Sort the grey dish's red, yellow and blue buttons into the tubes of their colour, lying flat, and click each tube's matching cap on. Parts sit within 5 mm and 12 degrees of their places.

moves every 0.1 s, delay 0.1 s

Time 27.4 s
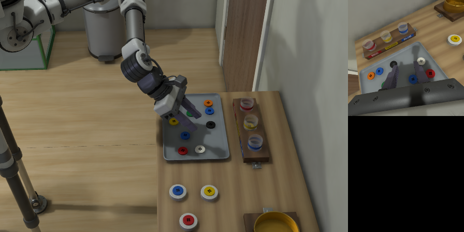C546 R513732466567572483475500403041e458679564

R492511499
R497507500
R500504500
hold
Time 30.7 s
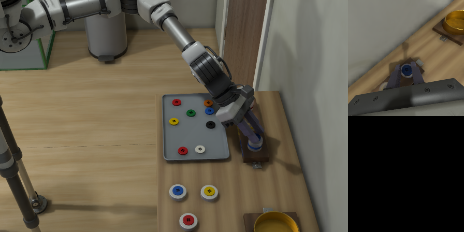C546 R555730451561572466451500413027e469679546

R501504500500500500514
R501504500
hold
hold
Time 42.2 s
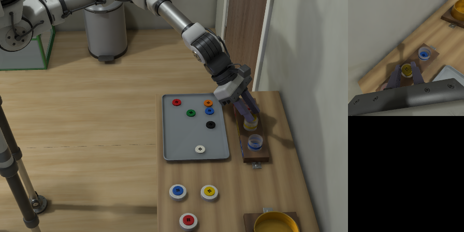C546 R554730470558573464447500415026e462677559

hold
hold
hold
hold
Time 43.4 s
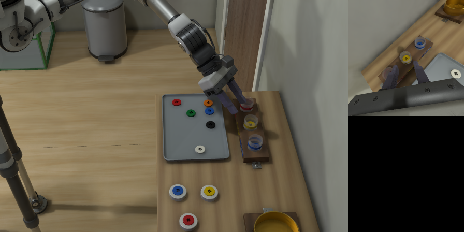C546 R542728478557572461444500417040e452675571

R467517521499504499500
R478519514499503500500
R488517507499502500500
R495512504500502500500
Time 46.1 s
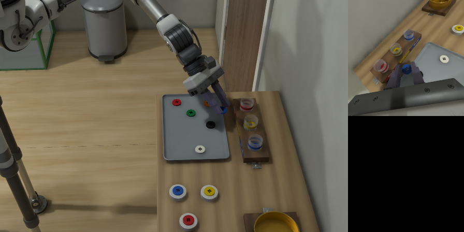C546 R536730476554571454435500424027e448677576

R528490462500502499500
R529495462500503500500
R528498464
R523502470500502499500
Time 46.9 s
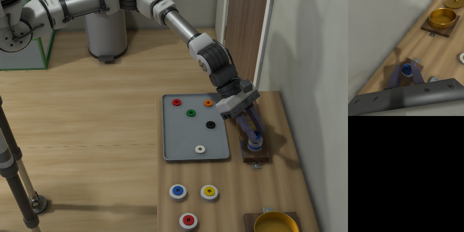C546 R555729452552570451431500428027e467679550

R500503499
hold
hold
hold
R500502501
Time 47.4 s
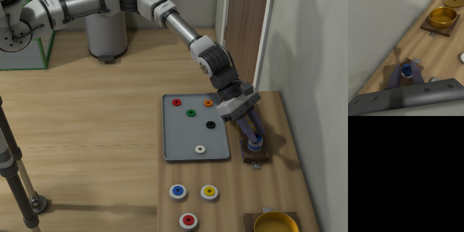C546 R555730451551570451430500428027e467680549

R499504501500500500514
hold
hold
hold
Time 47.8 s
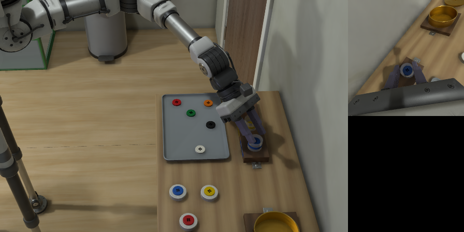C546 R555731451551570451430500428040e467681549

R499499502
R492495508
R483490516
R471490525500502501500
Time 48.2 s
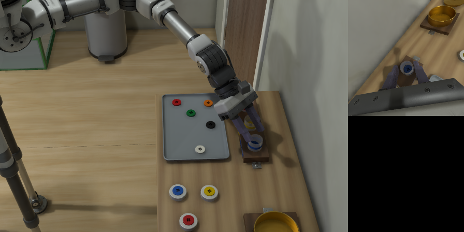C546 R552729454551570451430500428041e466680551

R463494532501503501500e474489540
R460497535501503501500e470490541
R460500535e468493539
R460502535501503501500
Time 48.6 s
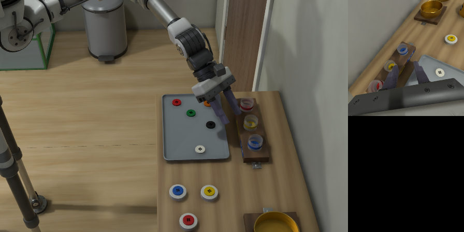C546 R537727467549571450428500431041e456676567

R459504536501503501500
R459506536501503501500
R459508535501503502500
R460510535501503502500
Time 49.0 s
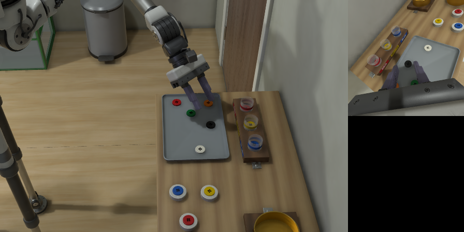C546 R519729482547572449425501433041e440675582

R462513534
R469514528500502501500
R477515520500502501500
R487513511
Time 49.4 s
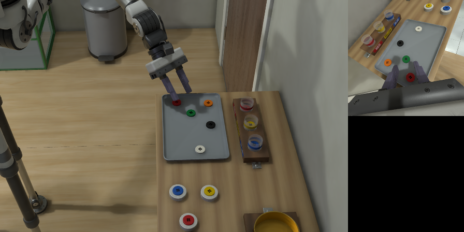C546 R504734495544573448423500436041e422677593

R493510505501501501500
R498507502
R500504501
hold
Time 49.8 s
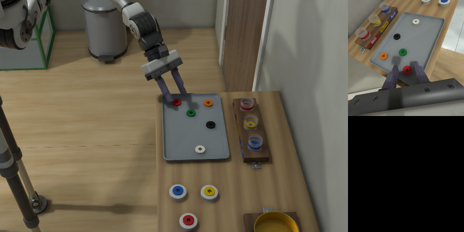C546 R501738497543574448423500436041e417679595

hold
hold
R500508500
R501515500500500500482
R501512500
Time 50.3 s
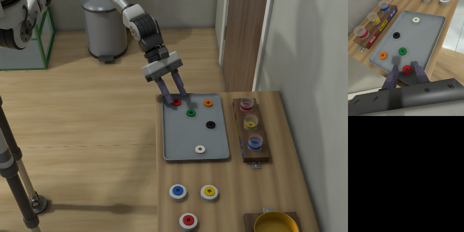C546 R501740497543574448423500437041e418679595

R501505499
R500502500
hold
hold
R503492499500499500495
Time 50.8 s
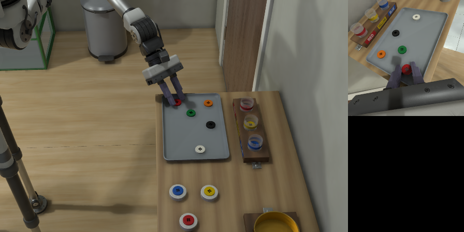C546 R502742497543574448423500437027e418681595

R509483498500498500500
R523475496500495500500
R537473494500491500500
R546476492500490500500e533485482
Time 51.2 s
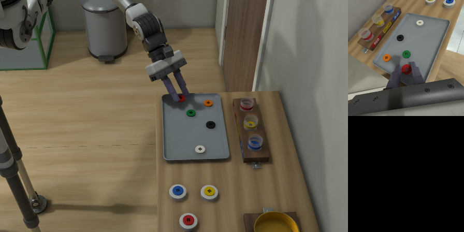C546 R505737497544574449424500435027e421678593

R549482491500490499500e534489480
R550487491500490499500e535494477
R551491491500489499500e534497476
R551495492500489499500e534499473
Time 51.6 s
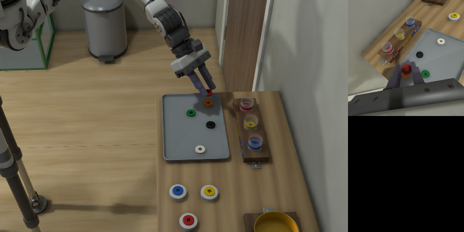C546 R524728494551574456434500425027e436674585

R550498492500490499500e532500472
R542502493500492499500
R531505495500494500500
R519508498500495500500
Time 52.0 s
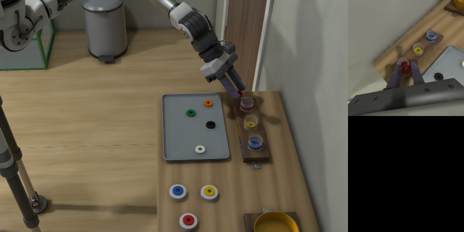C546 R548727490558574464447500415027e450674573

R510508499
R504505500
R501503501500499500500
hold
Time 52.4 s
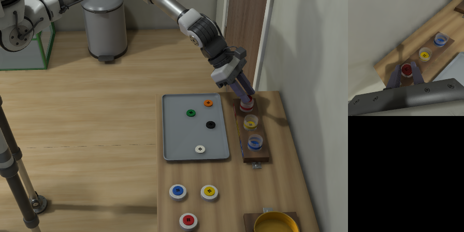C546 R554730489559574467451500413027e453675570

hold
hold
R500502500
R500504500500500500513
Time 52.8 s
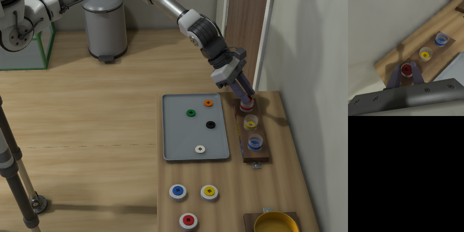C546 R553730489559574467452500412027e453676570

hold
hold
hold
hold
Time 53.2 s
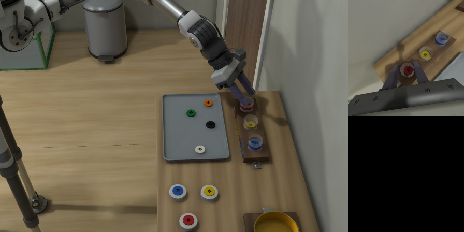C546 R554731489559574467452500412040e454676570

hold
R500499499500500500526
R496491491
R492483481
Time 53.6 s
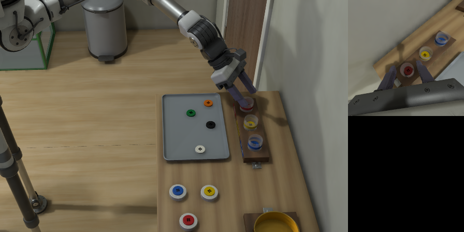C546 R553731489559574467452500412061e454676570

R486480467500500499500
R481484455
R479488450499500499500
R479491449
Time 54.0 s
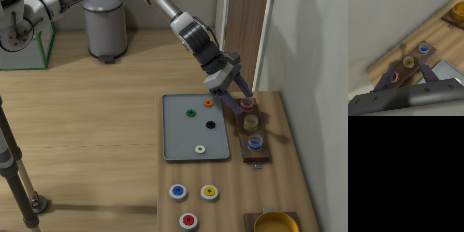C546 R547723473560573467452500412066e457671565

R478494449499500499500
R478497448e516495471
R478500448499500499500e516496469
R478502448
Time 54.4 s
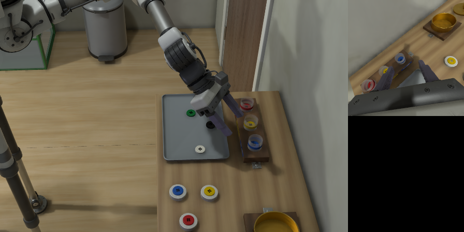C546 R539721454561572467452500412066e464669554

R478505449499501499500
R478508450
R479514451500500499500
R481519455500500499500
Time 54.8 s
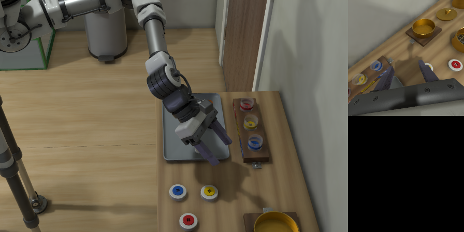C546 R528723429562571466452500413066e471671538

R485523466499500499500
R490522478e505513479
R495518489e502507490
R498512496e501505496
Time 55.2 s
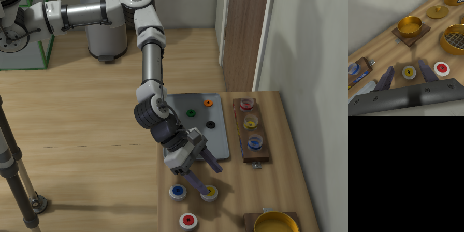C546 R523733416563570465452500412066e475676525

R500507500
R500504500
hold
hold
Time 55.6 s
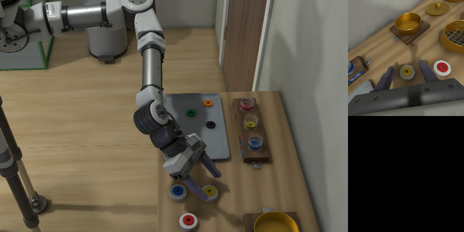C546 R523736415563570465452500412066e475678524

hold
R500509501
R500517502
R500517502
R500511501500500500464
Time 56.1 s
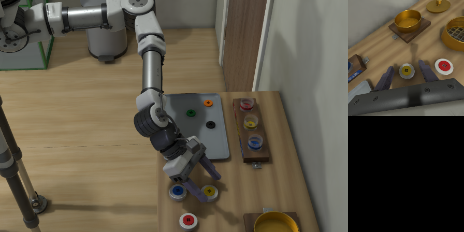C546 R523739416563570465452500412066e475680524

R500507501
R500504500
hold
hold
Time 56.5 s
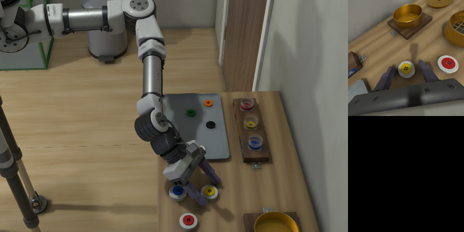C546 R523743416563570465452500412066e475683524

hold
hold
hold
hold
R501490502
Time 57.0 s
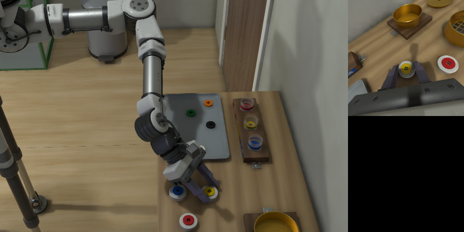C546 R523743416563570465452500412043e475683524

R503480507
R508473519500499500500
R515470532500498500500e493478527
R519473540500497500500e490478534
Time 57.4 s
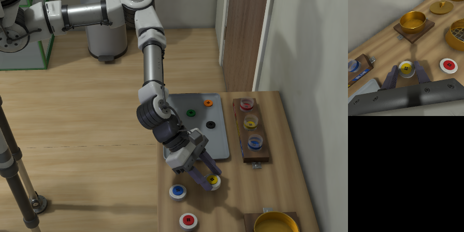C546 R525734421563570466453500412043e474679528

R520479544500497500500
R521485546500497500500
R521489547500497500500
R522493548500497500500
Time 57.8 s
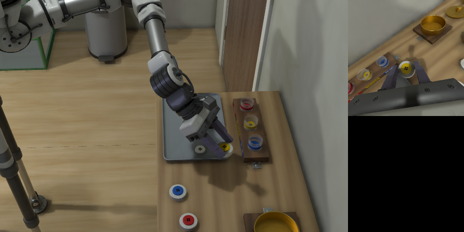C546 R534726441565570469457500410043e469672542

R522495548500497500500
R522499549500497500500e484497529
R521502547501498500500e485497525
R518504539501498500500e488499519
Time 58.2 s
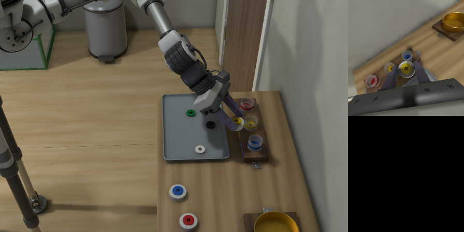C546 R543724462566570471460500408043e463670556

R513506528
R508508517
R505507510
R502505504
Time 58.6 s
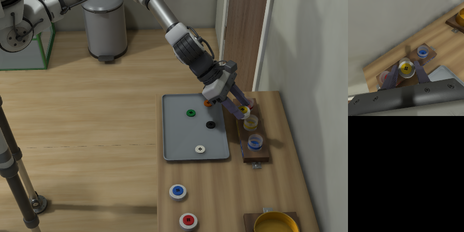C546 R548727473566570472461500408043e459671562

R500503501
hold
hold
R500500500
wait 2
R504501498
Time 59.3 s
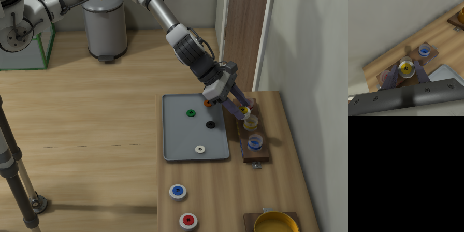C546 R548728473566570473462500408043e459672563

R509501496
R512502495
R512502495
R509502497
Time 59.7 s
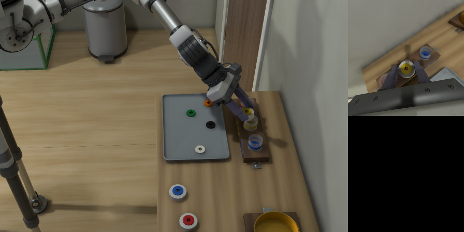C546 R551728472566570473461500408043e460673560

R506502498
R503502499
R501502499
R500503500
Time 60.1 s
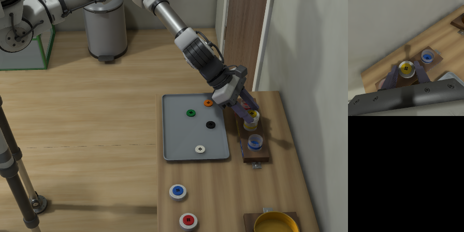C546 R554729471566570473462500408043e462674558

R500504500
R500505500
R500505500
hold
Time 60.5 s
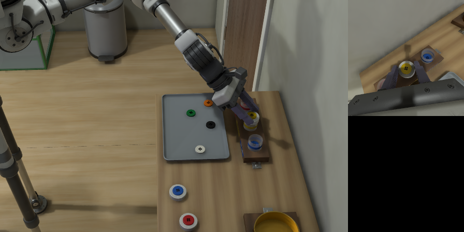C546 R554731471566570472461500408043e462675558

hold
hold
R500501500
R500503500500500500510
hold
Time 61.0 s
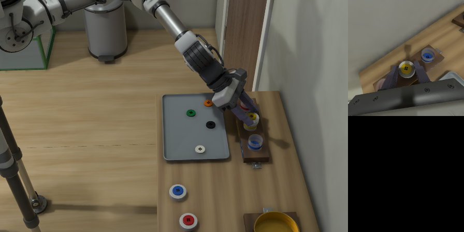C546 R554732471566570473462500408043e462676558

hold
hold
R500499500
R501490500
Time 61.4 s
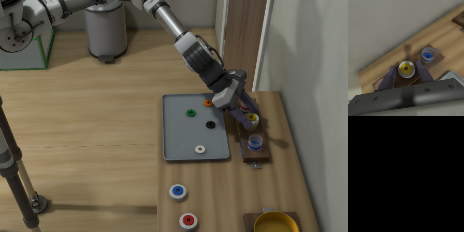C546 R554732471566570473462500408053e462676558

R501483499500500500460
R500486499
R500495500
hold
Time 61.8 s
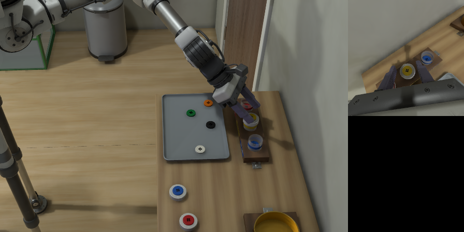C546 R554727470566570473462500408053e462673558

hold
hold
hold
hold
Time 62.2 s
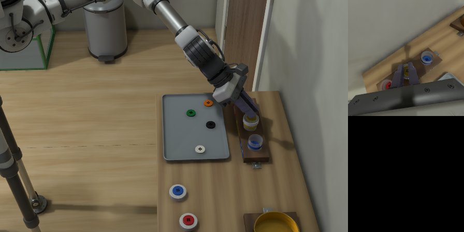C546 R555727471566570473462500408013e462673558

R500501500
R500504500
R500507500
R500506500e500500500
R500504500
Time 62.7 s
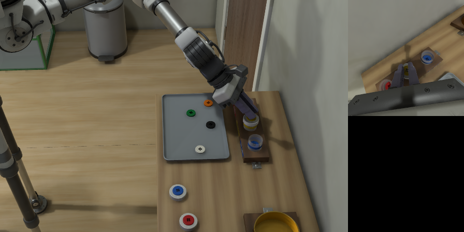C546 R555729471566570473462500408013e462674558

hold
hold
R500507500
R500511500
